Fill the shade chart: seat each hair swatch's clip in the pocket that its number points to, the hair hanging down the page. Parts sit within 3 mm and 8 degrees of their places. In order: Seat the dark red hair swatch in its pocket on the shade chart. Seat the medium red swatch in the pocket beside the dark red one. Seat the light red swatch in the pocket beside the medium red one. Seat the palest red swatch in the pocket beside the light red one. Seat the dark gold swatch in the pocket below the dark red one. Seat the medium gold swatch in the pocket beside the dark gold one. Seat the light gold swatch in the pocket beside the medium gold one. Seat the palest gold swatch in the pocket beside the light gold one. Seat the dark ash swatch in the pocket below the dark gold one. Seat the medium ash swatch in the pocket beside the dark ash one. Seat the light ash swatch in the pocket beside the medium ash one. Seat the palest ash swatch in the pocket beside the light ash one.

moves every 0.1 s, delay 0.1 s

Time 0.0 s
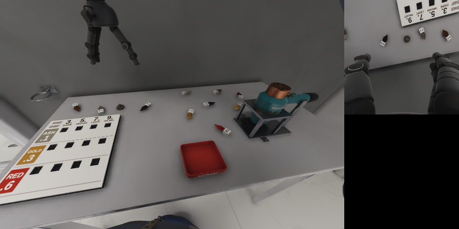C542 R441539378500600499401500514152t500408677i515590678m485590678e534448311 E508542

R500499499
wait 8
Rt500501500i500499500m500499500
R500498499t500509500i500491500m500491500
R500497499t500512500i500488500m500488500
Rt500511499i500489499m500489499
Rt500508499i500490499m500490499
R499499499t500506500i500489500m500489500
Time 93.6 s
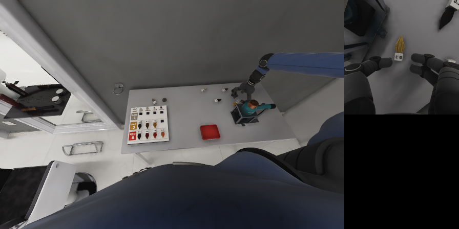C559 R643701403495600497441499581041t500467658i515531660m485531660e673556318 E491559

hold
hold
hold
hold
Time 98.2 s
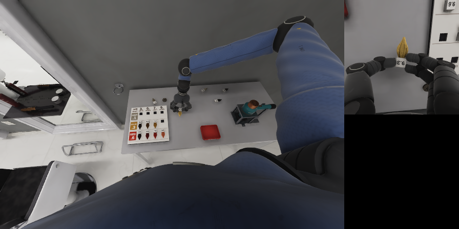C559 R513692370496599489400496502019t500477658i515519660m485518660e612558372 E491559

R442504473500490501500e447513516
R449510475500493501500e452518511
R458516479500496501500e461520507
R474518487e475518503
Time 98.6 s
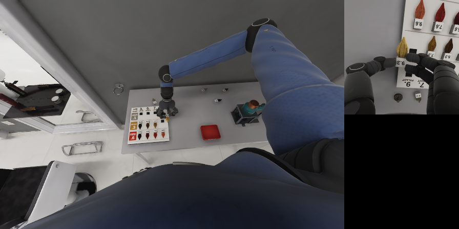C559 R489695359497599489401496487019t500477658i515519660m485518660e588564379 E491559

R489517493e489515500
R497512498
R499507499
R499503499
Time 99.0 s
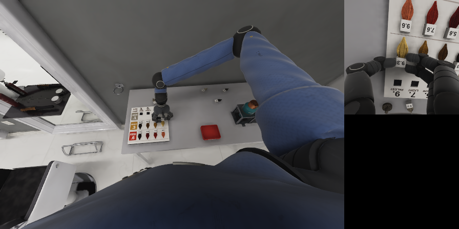C559 R483702356497599489401495486019t500477658i515519660m485518660e581569380 E491559

hold
hold
hold
hold
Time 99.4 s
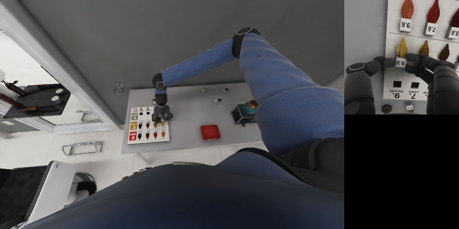C559 R482703356496599489401495486019t500477658i515519660m485518660e580570380 E491559

hold
R500499499
hold
R500499499
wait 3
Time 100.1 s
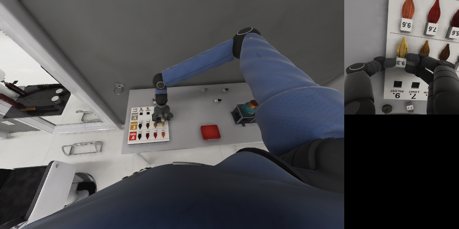C559 R483703356496599489401495486019t500477658i515519660m485518660e581570380 E491559

R499500499500500499500
R498501499499501498500
R498502498
R499503499
R500503499
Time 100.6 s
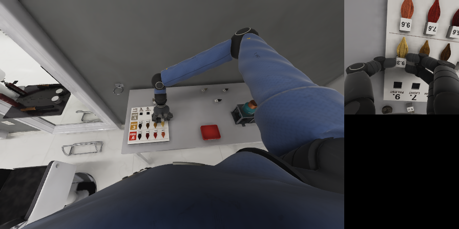C559 R482704356498599488401496487019t500477658i515519660m485518660e579571380 E491559

R500503499
hold
hold
hold
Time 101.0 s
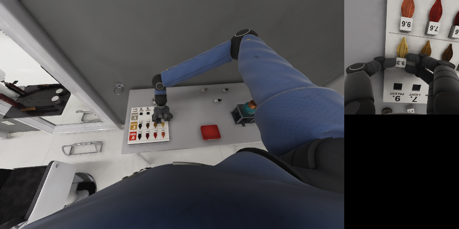C559 R482705356498599488401496486019t500477659i515519660m485518659e579572380 E491559

Ri500498499m500499500
R500499499t500501500i500499500
Rt500499500i500501500m500501500
Rt500498500i500502500m500502500
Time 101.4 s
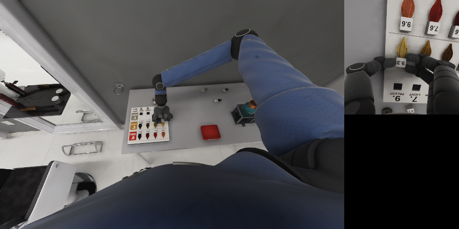C559 R483705356497599488401496486020t500476659i515519660m485519660e580572380 E491559

Rt500496500i500504500m500504500
R499498499t500495500i500505500m500505500
R499489499t500492500i500510500m500512500
R502478500501499500500t500495500m500510500
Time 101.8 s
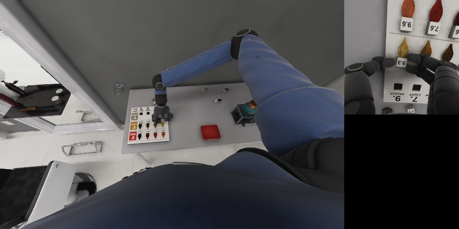C559 R483705356498599488401496487027t500473659i515522660m485522660e579572380 E491559

R516470506501496500500m500506500e519475500
R531469512500492500500e531471497
R545479519500485499500e541473494
R554491523501478499500e544480490
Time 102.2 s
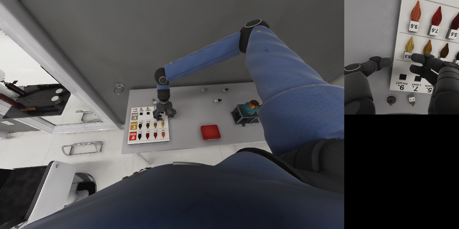C559 R490694359498599489402496480040t500468659i515530660m485531660e588562379 E491559

R557497524502475499500e543484488
R557498525502473499500e542482487
R557500523502473500500e542485484
R556497524502473500500
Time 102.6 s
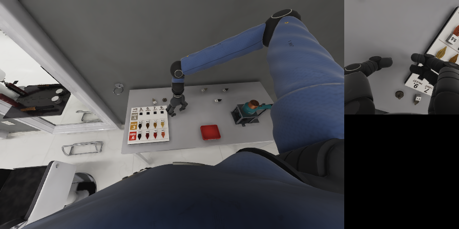C559 R514691369502600491416497446041t500467659i515531660m485531660e606553374 E491559

R558498524502473500500
R558500523502472500500e541487479
R558498525502472500500e539486478
R557498524502473500500e544498473
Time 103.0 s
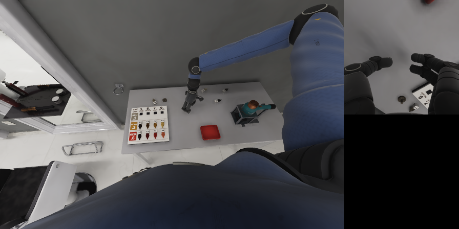C559 R540692380503600495445497417041t500468659i515531660m485531660e625547366 E491559

R556497524502473501500
R558498524502473501500e546511467
R557498524502473501500e543514466
R558499523501473501500
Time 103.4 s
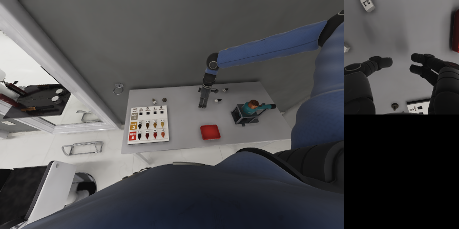C559 R565692391503600498483499402041t500468659i515531660m485531660e644547353 E491559

R557500524501474501500
R555503524501476501500
R545514519501483500500
R534523514501490500500e508522491
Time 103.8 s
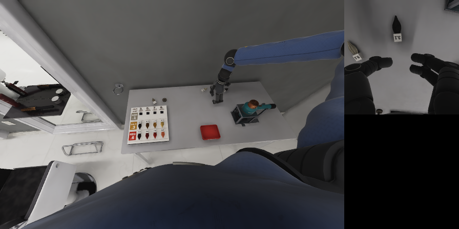C559 R593693403500600499524499403041t500468659i515531660m485531660e657549340 E491559

R519525507e504522495
R507520502
R499510500501500499500
hold
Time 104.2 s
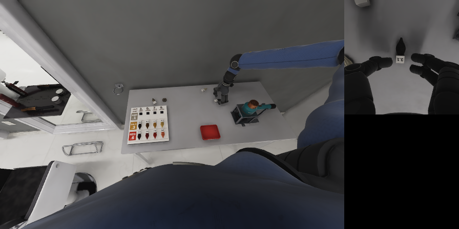C559 R600703406500600499530499405041t500468659i515531660m485531660e658555339 E491559

R498498498
hold
hold
hold
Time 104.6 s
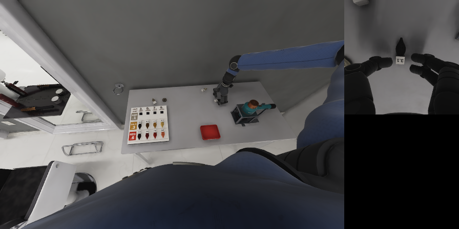C559 R600704406500600500530500405041t500468659i515531660m485531660e658555339 E491559

hold
R498498499
hold
hold
hold
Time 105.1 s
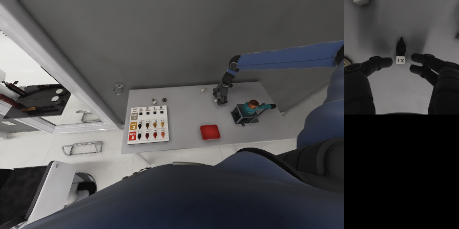C559 R600704406500600500530500405041t500468659i515531660m485531660e658555339 E491559

R497504500t500506500i500495500m500495500
R495510500
R496511499t500505500i500495500m500495500
R498508499501500500500t500503500i500495500m500495500
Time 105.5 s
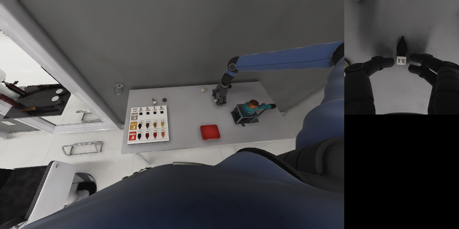C559 R599707406500600500530500405032t500473659i515527660m485527660e657556340 E491559

R499503499i500495500m500495500
Rt500502500i500495500m500495500
Rt500503500i500495500m500495501
Rt500504500i500495500m500495501
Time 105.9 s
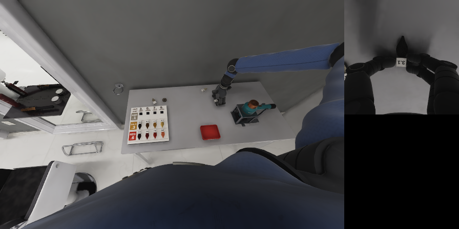C559 R599709406500600500530500405024t500475659i515521660m485521660e656558340 E491559

Rt500504500i500495500m500495500
Rt500500499i500499499m500499499
R500497499t500502498i500498498m500498498
R499488499
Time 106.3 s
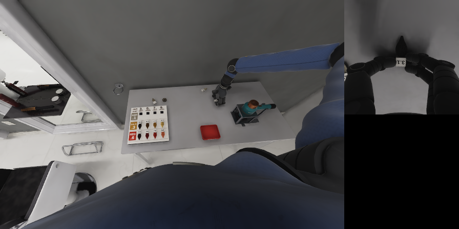C559 R599709406500600501530500405020t500476659i515519661m485519661e656558340 E491559

R496476498t500504498i500497499m500497499
R484463496500503500500e501485500
R470459492500507500500e497484504
R452469489500513500500e486493515
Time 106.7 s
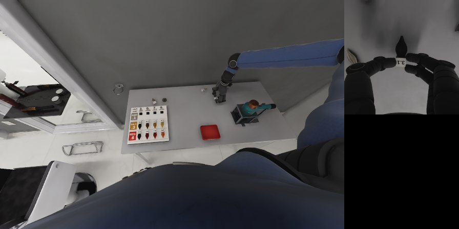C559 R594697406500600501527501404019t500476659i515518660m485518660e657554339 E491559

R439486486499518500500e476503523
R433496486499521500500e469508529
R433499486499522500500e467509529
R434500484499523500500e464513529
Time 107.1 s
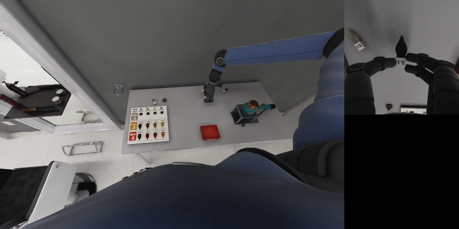C559 R568692401501600501499501400019t500476659i515518660m485518660e649552348 E491559

R434497485500523500500e462512528
R433499484500524501500e458513528
R434498485500524501500e456511527
R435498486500523500500
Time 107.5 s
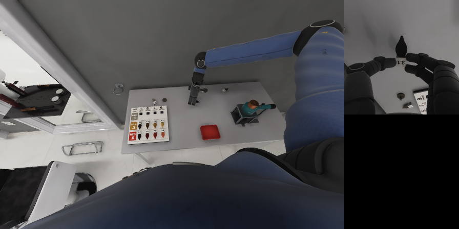C559 R540692394501600500465501407019t500476659i515518660m485518660e632557361 E491559

R434498486500523500500
R434499485500523501500e449514522
R434499486500523501500
R434498485499523500500
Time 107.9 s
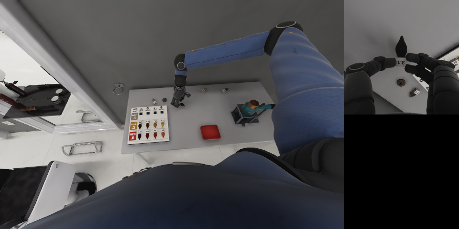C559 R512692389501600500435501424019t500476659i515518660m485518660e610562372 E491559

R434499485499523500500
R434499485500523500500e441507514
R434499485500523501500e434493514
R434498486500524500500e438499509
